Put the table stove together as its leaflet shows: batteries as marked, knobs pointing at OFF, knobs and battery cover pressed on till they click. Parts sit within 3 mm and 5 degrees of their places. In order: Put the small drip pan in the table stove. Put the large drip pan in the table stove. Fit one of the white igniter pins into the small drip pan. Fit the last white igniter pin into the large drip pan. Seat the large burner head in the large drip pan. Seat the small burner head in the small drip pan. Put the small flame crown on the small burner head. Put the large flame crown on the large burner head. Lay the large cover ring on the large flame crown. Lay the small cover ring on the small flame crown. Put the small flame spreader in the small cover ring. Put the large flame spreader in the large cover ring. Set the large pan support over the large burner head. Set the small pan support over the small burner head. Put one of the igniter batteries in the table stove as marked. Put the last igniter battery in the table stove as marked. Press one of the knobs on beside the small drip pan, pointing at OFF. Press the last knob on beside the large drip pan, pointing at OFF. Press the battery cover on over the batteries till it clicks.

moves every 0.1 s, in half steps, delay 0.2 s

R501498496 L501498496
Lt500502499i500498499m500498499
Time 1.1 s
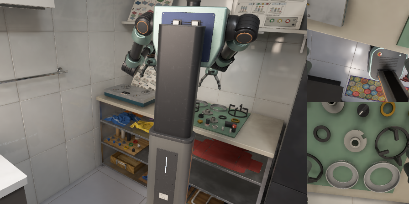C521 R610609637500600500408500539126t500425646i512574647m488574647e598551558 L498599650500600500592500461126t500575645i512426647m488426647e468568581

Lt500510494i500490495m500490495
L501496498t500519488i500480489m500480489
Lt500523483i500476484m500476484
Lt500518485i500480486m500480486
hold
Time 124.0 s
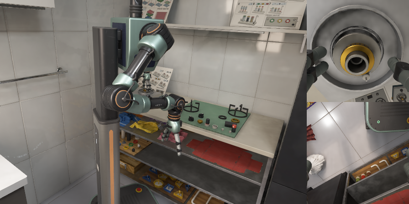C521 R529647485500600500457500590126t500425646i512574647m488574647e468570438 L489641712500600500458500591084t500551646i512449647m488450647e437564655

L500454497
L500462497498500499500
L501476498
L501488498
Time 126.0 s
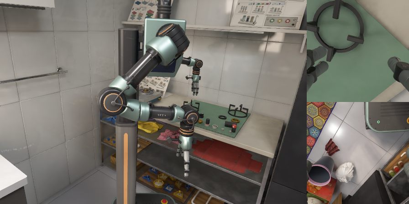C521 R540647446500600500498500600126t500425646i512574647m488574647e465570428 L596632669500600500499500600085t500551646i512449647m488450647e517557645

B529472437
B525477446
B521482456
B515487468
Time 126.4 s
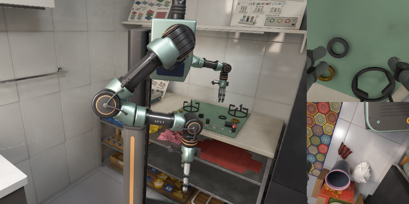C521 R539647426500600500518500598126t500425646i512574647m488574647e461570424 L638631634500600500518500598085t500551646i512449647m488450647e556557626

B509492481
hold
hold
hold
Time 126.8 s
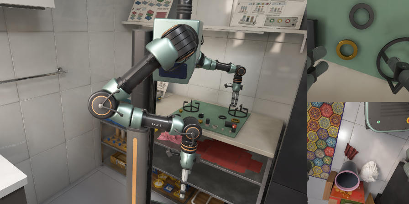C521 R537647418500600500526500597126t500425646i512574647m488574647e459570422 L653631617500600500526500597085t500551646i512449647m488450647e574557614

hold
hold
hold
hold
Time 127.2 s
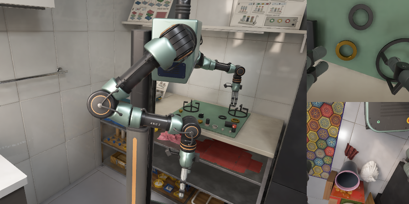C521 R536647419500600500526500597126t500425646i512574647m488574647e459570422 L652631619500600500526500597085t500551646i512449647m488450647e574558614

hold
L497498500
hold
L498498499
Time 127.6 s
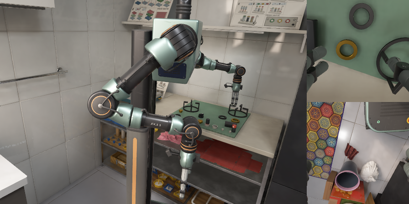C521 R537647419500600500526500597126t500425646i512574647m488574647e459570422 L652631618500600500526500597085t500551646i512449647m488450647e574558614

L503508492
L508520486
L516542475500498500500
L522562467500496500500
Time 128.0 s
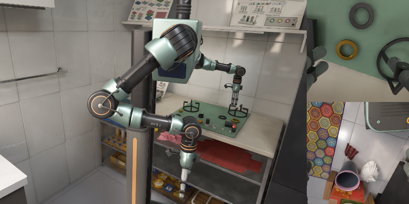C521 R537647419500600500526500597126t500425646i512574647m488574647e459570422 L653633618500600499526501597085t500551646i512449647m488450647e575558613

L526576462501496498500
L524576465503496500500
L515564474
L509546484501498498500
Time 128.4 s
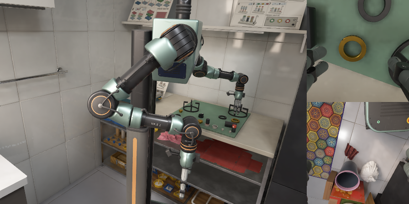C521 R537647419500600500526500597126t500425646i512574647m488574647e459570422 L657646611500600499524501597085t500551646i512449647m488450647e580569602

L502524494
L498508499
hold
hold
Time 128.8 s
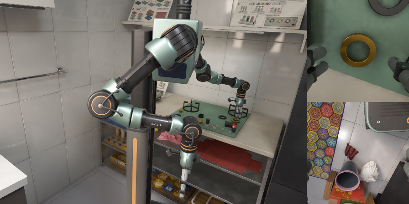C521 R537647419500600500526500597126t500425646i512574647m488574647e459570422 L659655609500600500523500597085t500551646i512449647m488450647e584574594

L494516501499500502500t500497500i500502500m500503500
L493536502t500489500i500511500m500511500
L494538501t500488500i500512500m500512500
L497522500i500512500m500512500
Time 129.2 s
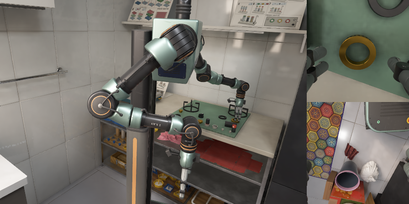C521 R537647419500600500526500597126t500425646i512574647m488574647e459570422 L659656609500600500523500597084t500551646i512450647m488450647e585574593

L498510499t500495500i500512500m500512500
Lt500495500i500512500m500512500
Lt500489500i500505500m500501500
Lt500497500m500497500
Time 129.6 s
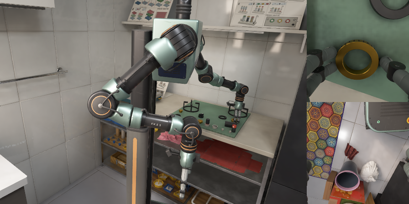C521 R537647419500600500526500597126t500425646i512574647m488574647e459570422 L658662609499600499523501597058t500540646i512465647m488465647e587575590

Lt500495499i500503499m500503499
Lt500492498i500509498m500511498
Lt500487497i500513497m500513498
Lm500510498
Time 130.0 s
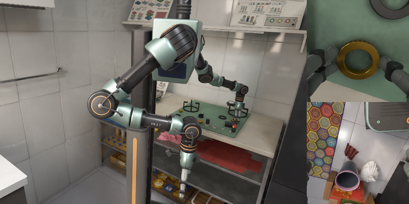C521 R537647419500600500526500597126t500425646i512574647m488574647e459570422 L658662609499600500523501597054t500537646i512467647m488466647e587575590

Lt500486497i500512498m500510498
hold
L498498499
L498494499
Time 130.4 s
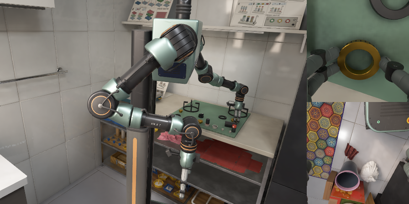C521 R537647419500600500526500597126t500425646i512574647m488574647e459570422 L658662609499600500523501597052t500537645i512468646m488468646e587575590

L498488499
L499480502
L500474503
L504454508
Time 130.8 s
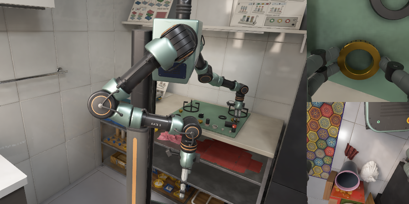C521 R537647419500600500526500597126t500425646i512574647m488574647e459570422 L658661609499600499523501597052t500537645i512468646m488468646e586575591

L508432516
L512416527500502500500
L513408532500504500500
L516412532
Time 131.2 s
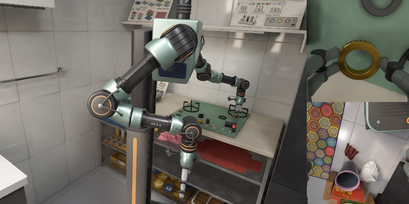C521 R537647419500600500526500597126t500425646i512574647m488574647e459570422 L659653611499600500523501597052t500537645i512468646m488468646e585573595

L513422530501502498500
L510442520501502498500
L506458515
L502478507
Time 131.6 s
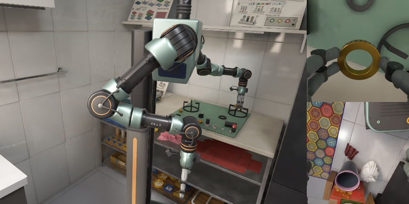C521 R537647419500600500526500597126t500425646i512574647m488574647e459570422 L663635618500600500525500597052t500537645i512468646m488468646e586566602

hold
hold
hold
B497503505
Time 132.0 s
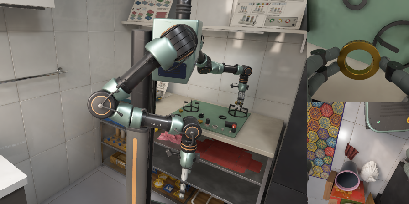C521 R537647419500600500526500597126t500425646i512574647m488574647e459570422 L664631620500600500525500597052t500537645i512468646m488468646e586563603

B492509515
B485515527
B479521538
B473527548
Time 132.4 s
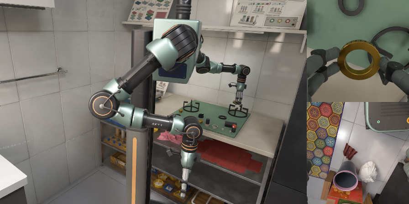C521 R538648420500600500524500597126t500425646i512574647m488574647e460570423 L661631623500600501524499597052t500537645i512468646m488468646e584564606

B468532557
B463536565
B459540572
B456542577
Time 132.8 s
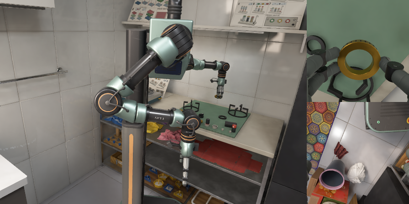C521 R539647440500600500509500600126t500425646i512574647m488574647e462570429 L630631659500600500508500600052t500537645i512468646m488468646e561563626

B454543580
B451545584
B451545585
B452544583
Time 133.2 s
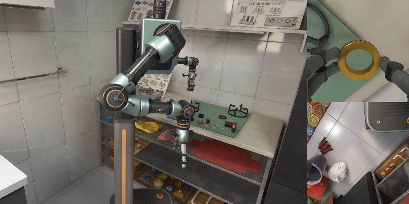C521 R537647467500600500487500599126t500425646i512574647m488574647e464570439 L577631701500600500486500599052t500537645i512468646m488468646e518563653

B453543581
B457541575
B460539571
B465534563
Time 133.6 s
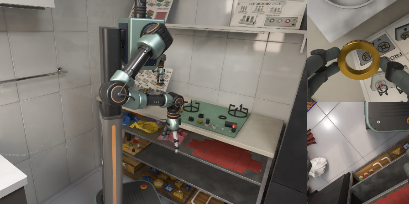C521 R527647494500600500464500593126t500425646i512574647m488574647e464570449 L512632731500600500463500593052t500537645i512468646m488468646e465563671

B469530555
B475525545
B480520536
B487513524
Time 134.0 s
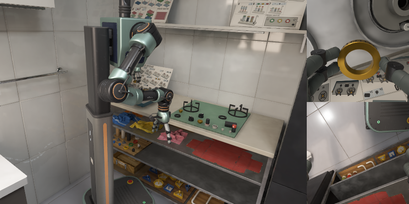C521 R517647512500600500448500585126t500425646i512574647m488574647e462570458 L460631743500600500448500585052t500537645i512468646m488468646e423564675

B493507513
hold
hold
hold
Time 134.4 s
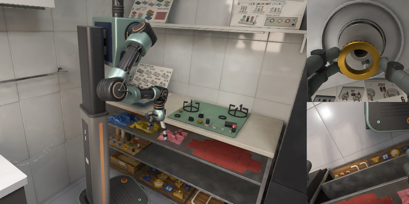C521 R512647518501600500443500582126t500425646i512574647m488574647e461570461 L441631745501600500443500582052t500537645i512468646m488468646e404563675

hold
hold
hold
hold
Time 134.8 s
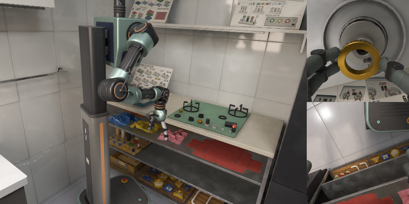C521 R513647518500600500443500582126t500425646i512574647m488574647e460570461 L443631745500600500443500582052t500537645i512468646m488468646e405564675

hold
hold
L494504498
L487512498
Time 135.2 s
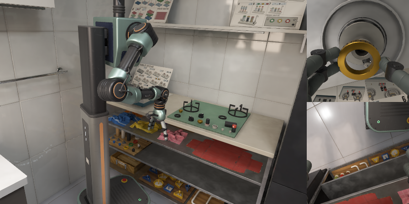C521 R513647518500600500443500582126t500425646i512574647m488574647e460570461 L442631745500600500443500582052t500537645i512468646m488468646e405564675

L487516498
L492514497
hold
hold
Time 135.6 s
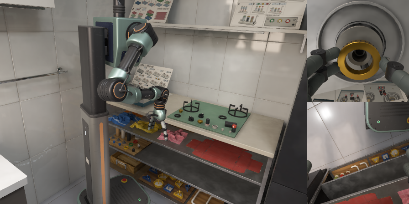C521 R513647518500600500443500582126t500425646i512574647m488574647e460570461 L440634745500600500443500582052t500537645i512468646m488468646e404564675

hold
hold
L500498497
L498500499
